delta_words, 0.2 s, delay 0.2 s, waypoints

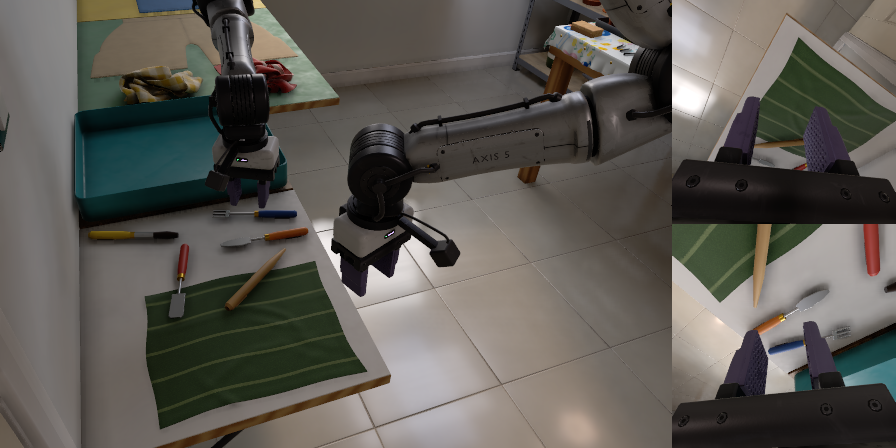R -123 532 712, 0 100 0, -99 0 11, 36. L 65 503 507, 0 100 0, -74 0 -67, 44. Base. Camera 677, 3 64 77, 100 -4 0

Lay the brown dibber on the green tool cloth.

R left 1 away 1 cw 1 L left 1 away 1 tipaway 0 B545568343
